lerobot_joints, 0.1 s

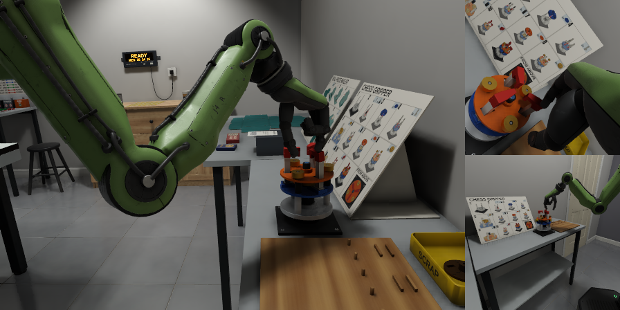R joints 17 14 117 -97 10, 524 -262 184, 1 -14 -99, 98 -21 3, 24, tips 15 19 124, 15 74 125, 6 43 74, -10 40 66. Torso joints 765. Base. Camera 53 -676 352, 56 78 -27, 80 -59 -5
{"j1.pos": 17.1, "j2.pos": 14.4, "j3.pos": 116.9, "j4.pos": -97.1, "j5.pos": 9.7, "grip.pos": 25, "thumb_x.pos": 14.6, "thumb_y.pos": 19.4, "thumb_z.pos": 124.2, "index_x.pos": 14.9, "index_y.pos": 74.2, "index_z.pos": 124.9, "middle_x.pos": 6.0, "middle_y.pos": 43.2, "middle_z.pos": 74.0, "ring_x.pos": -9.9, "ring_y.pos": 40.0, "ring_z.pos": 65.7, "t1.pos": 765.0, "forward.pos": 0.0, "left.pos": 0.0, "turn_left.pos": 0.0}

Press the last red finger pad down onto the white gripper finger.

{"j1.pos": 17.4, "j2.pos": 14.0, "j3.pos": 114.3, "j4.pos": -96.9, "j5.pos": 9.2, "grip.pos": 25, "thumb_x.pos": 14.8, "thumb_y.pos": 19.4, "thumb_z.pos": 124.2, "index_x.pos": 16.4, "index_y.pos": 75.0, "index_z.pos": 125.9, "middle_x.pos": 5.9, "middle_y.pos": 43.6, "middle_z.pos": 73.7, "ring_x.pos": -10.0, "ring_y.pos": 40.2, "ring_z.pos": 65.2, "t1.pos": 764.3, "forward.pos": 0.1, "left.pos": 0.0, "turn_left.pos": 0.0}
